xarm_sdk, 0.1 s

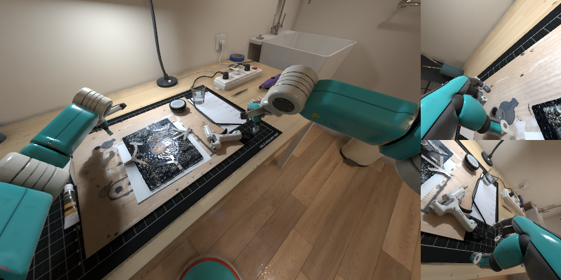R 443 -76 123, 0 -1 -100, 96 26 0, 26, tips 10 6 82, 10 56 83, 4 29 49, -6 27 44, -14 26 39. L 441 395 51, 1 4 -100, -35 -93 -4, 20, tips 10 -9 72, 10 -51 73, 4 -28 49, -6 -26 43, -14 -26 40. Camera 137 9 382, 67 7 -74, 10 -100 0
right.set_servo_cartesian([443.0, -75.7, 122.7, 179.9, 0.4, 105.2])
right.set_gripper_position(354)
right.move_thumb(10.2, 5.8, 82.2)
right.move_index(10.3, 55.6, 82.8)
right.move_middle(3.9, 28.7, 48.7)
right.move_ring(-6.4, 26.7, 43.9)
right.move_little(-13.6, 25.6, 39.5)
left.set_servo_cartesian([441.4, 395.0, 51.2, -177.7, 0.4, -20.6])
left.set_gripper_position(273)
left.move_thumb(10.1, -9.3, 72.3)
left.move_index(10.3, -50.7, 73.0)
left.move_middle(4.5, -28.5, 48.9)
left.move_ring(-6.3, -26.0, 43.2)
left.move_little(-14.2, -25.7, 39.6)

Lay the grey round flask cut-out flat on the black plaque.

right.set_servo_cartesian([443.2, -75.7, 122.5, 179.9, 0.4, 105.2])
right.set_gripper_position(353)
right.move_thumb(10.3, 5.6, 82.2)
right.move_index(10.3, 55.8, 82.8)
right.move_ring(-7.2, 26.7, 43.5)
right.move_little(-13.3, 25.7, 39.5)
left.set_servo_cartesian([442.3, 395.0, 43.2, -177.6, 0.4, -20.7])
left.set_gripper_position(226)
left.move_thumb(10.1, -12.2, 72.0)
left.move_index(10.3, -49.9, 73.0)
left.move_middle(4.5, -28.5, 49.0)
left.move_little(-14.0, -25.8, 39.1)
